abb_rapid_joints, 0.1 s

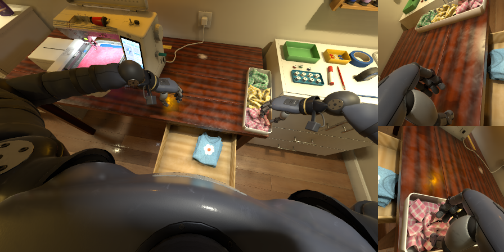R joints 52 76 -71 111 96 -44 -34, 449 -285 290, 0 0 -100, 52 86 0, 28, tips 15 25 125, 21 68 125, 4 68 125, -13 69 122, -27 71 109. L joints 61 62 -77 126 63 -52 14, 433 149 318, 0 0 -100, -62 79 0, 40, tips 15 -20 124, 21 -74 125, 4 -75 125, -12 -75 122, -27 -77 109. Torso joints 659. Base. Camera 110 11 803, 41 8 -91, 19 -98 0
T_ROB_R: MoveAbsJ [52.2,76.2,-70.6,111.3,95.7,-44.0,-34.2], vmax, fine, tool0;
T_ROB_R: g_MoveTo 28.2;
T_ROB_R: Set_thumb [14.8,25.2,124.5];
T_ROB_R: Set_index [20.8,68.5,125.1];
T_ROB_R: Set_middle [3.9,68.3,125.2];
T_ROB_R: Set_ring [-12.9,69.3,122.0];
T_ROB_R: Set_little [-27.1,71.3,108.8];
T_ROB_L: MoveAbsJ [60.6,61.8,-76.7,125.9,63.0,-51.5,14.2], vmax, fine, tool0;
T_ROB_L: g_MoveTo 39.9;
T_ROB_L: Set_thumb [15.2,-19.5,124.0];
T_ROB_L: Set_index [21.0,-74.3,125.3];
T_ROB_L: Set_middle [4.0,-74.6,125.2];
T_ROB_L: Set_ring [-12.1,-74.9,121.5];
T_ROB_L: Set_little [-27.4,-77.1,109.3];
Set_torso [658.9];
Set_base [0.0,0.0,0.0];

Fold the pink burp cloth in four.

T_ROB_R: MoveAbsJ [51.4,75.2,-70.1,109.3,101.2,-47.1,-45.2], vmax, fine, tool0;
T_ROB_R: g_MoveTo 28.4;
T_ROB_R: Set_thumb [14.7,25.1,124.5];
T_ROB_R: Set_index [20.9,68.4,125.1];
T_ROB_R: Set_middle [3.9,68.8,125.2];
T_ROB_R: Set_ring [-12.9,69.2,122.0];
T_ROB_R: Set_little [-27.2,71.0,108.8];
T_ROB_L: g_MoveTo 40.3;
T_ROB_L: Set_thumb [14.9,-19.0,124.0];
T_ROB_L: Set_middle [4.1,-74.8,125.2];
T_ROB_L: Set_ring [-12.2,-74.7,121.5];
T_ROB_L: Set_little [-27.4,-76.8,109.4];
Set_base [0.2,0.0,0.0];
